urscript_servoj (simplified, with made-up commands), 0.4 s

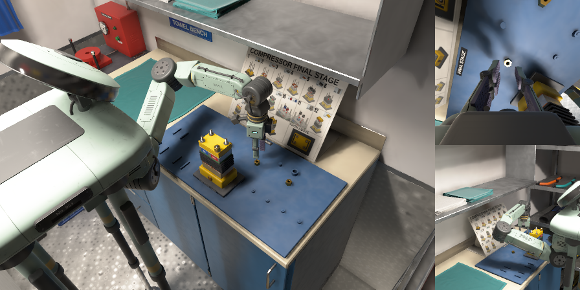R joints -34 111 72 115 -117 -96 -23, 576 -193 84, 0 0 -100, -89 -46 0, 30. Torso joints 618. Base. Camera -50 -705 912, 47 54 -70, 69 -72 -9
servoj([-0.5989, 1.9414, 1.2588, 2.0140, -2.0390, -1.6770, -0.4019])
rq_move(192)
set_torso([0.618])
set_base([0.000, 0.000, 0.0000])

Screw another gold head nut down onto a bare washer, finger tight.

servoj([-0.5937, 1.8912, 1.2738, 2.0470, -1.9906, -1.6759, -0.2872])
set_base([0.000, 0.000, -0.0001])
